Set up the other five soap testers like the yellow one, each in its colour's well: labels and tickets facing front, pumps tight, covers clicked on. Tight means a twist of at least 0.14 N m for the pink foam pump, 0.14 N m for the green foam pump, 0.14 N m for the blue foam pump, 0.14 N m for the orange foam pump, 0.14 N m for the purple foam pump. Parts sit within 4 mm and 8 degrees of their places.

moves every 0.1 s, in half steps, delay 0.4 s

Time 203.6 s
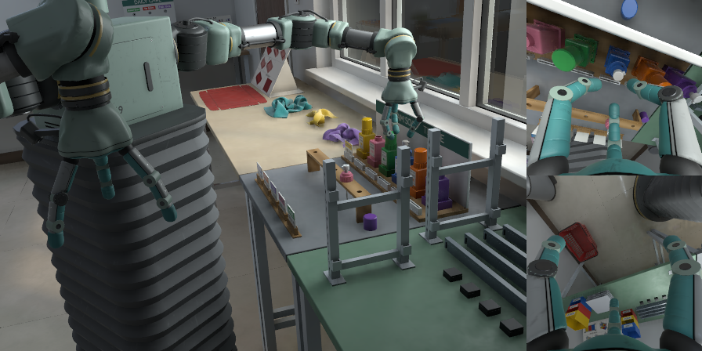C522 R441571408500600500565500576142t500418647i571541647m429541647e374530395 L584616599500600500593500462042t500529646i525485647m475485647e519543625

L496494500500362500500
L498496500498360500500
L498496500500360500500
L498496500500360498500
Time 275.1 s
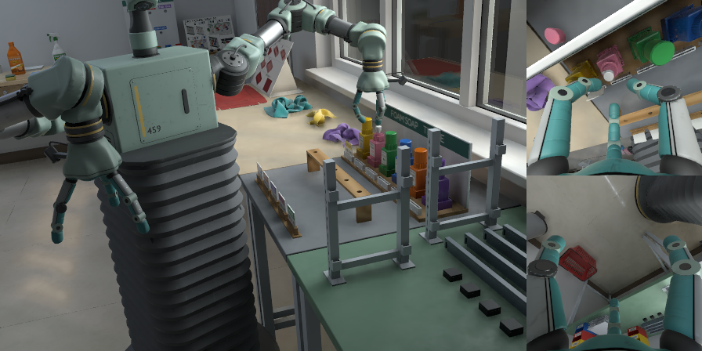C522 R421595453500600500582500557142t500418647i571541647m429541647e353554457 L573616640499600500541500409042t500529647i525486647m475485647e517537678

L498498500500356500500
L506498501500358500500
L516500505500358500500e512524499
L523518506500364500500e518530496
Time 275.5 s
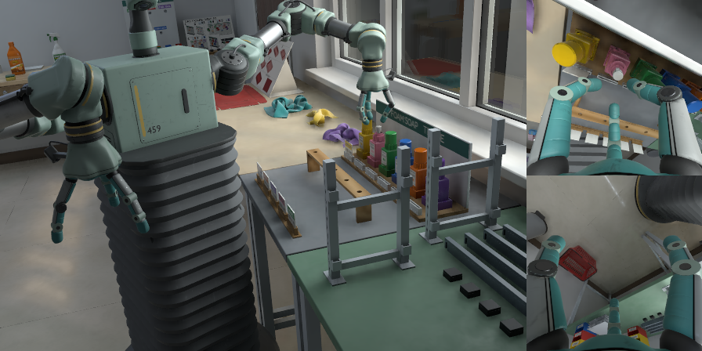C522 R421595453500600500582500557142t500418647i571541647m429541647e353554457 L573616640500600500596500472042t500529647i526486647m475485647e517539679

L521540506500374500500e520538496
L512558505500398500500e520534494
L504562504500426500500e516534497
L500554502500460500500
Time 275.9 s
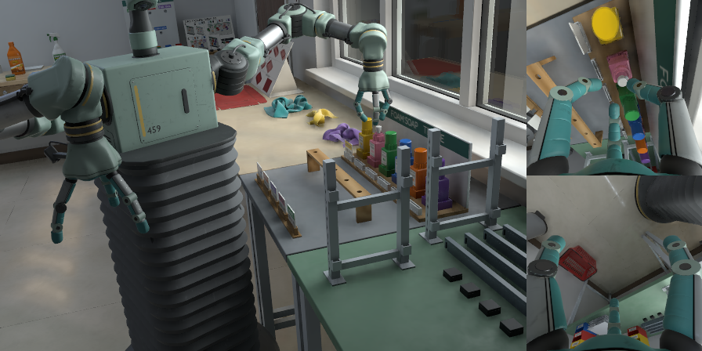C522 R421595453500600500582500557142t500418647i571541647m429541647e353554457 L574616640500600500584500554042t500529647i526486647m475485647e518542679

L498538500500482500500
L496522500
hold
hold
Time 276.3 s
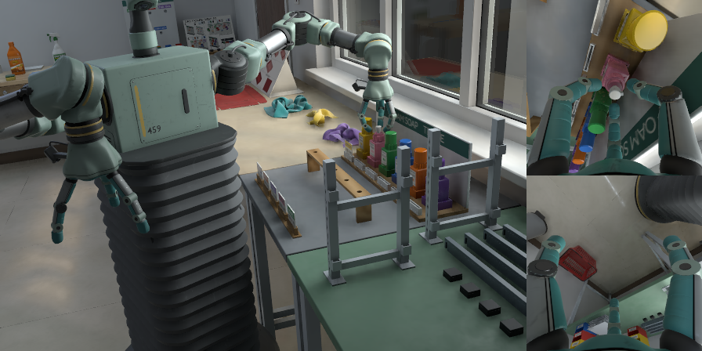C522 R421595453500600500582500557142t500418647i571541647m429541647e353554457 L578625641500600500533500594042t500529647i526486647m475485647e521548679

hold
L498496500t500495500i496502500m504502500
Lt500494500i495502500m504503500
Lt500494500i495502500m504503500
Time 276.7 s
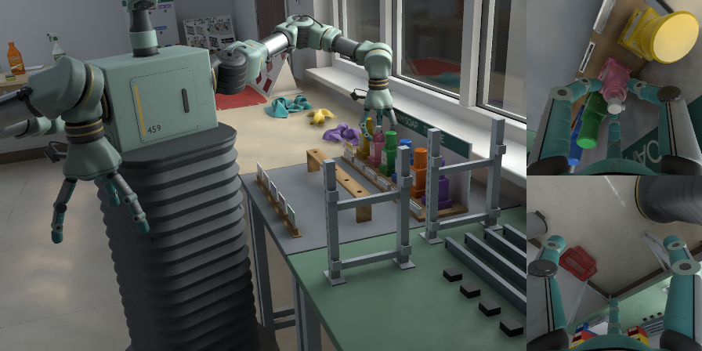C522 R421595453500600500582500557142t500418647i571541647m429541647e353554457 L578630641500600500526500597042t500529647i526486647m475485647e522551679

Lt500499500i495503500m505503500
Li496503500m505502500
Lt500494498i495503498m505503498
Lt500485494i485508492m514508492
